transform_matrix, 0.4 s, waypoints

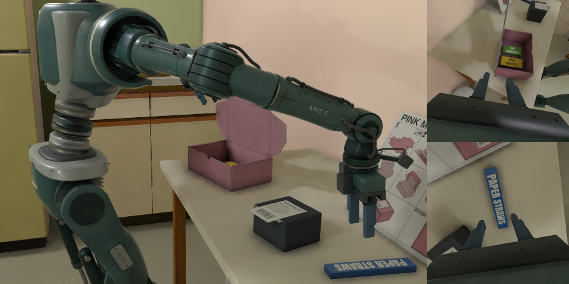R 357 -657 889, 9 -4 -100, -37 -93 0, 56. L 499 173 988, 11 -70 -70, -99 -5 -10, 36. Base. Camera -373 -1259 1320, 51 82 -28, 85 -53 1
right matrix: 0.923 -0.375 0.091 0.357 -0.373 -0.927 -0.040 -0.657 0.100 0.003 -0.995 0.889; gripper: 0.056
left matrix: -0.037 -0.993 0.110 0.499 -0.709 -0.052 -0.704 0.173 0.705 -0.104 -0.702 0.988; gripper: 0.036
base: 0.000 0.000 0.000

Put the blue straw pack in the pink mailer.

right matrix: 0.919 -0.383 0.091 0.380 -0.381 -0.924 -0.041 -0.670 0.100 0.003 -0.995 0.823
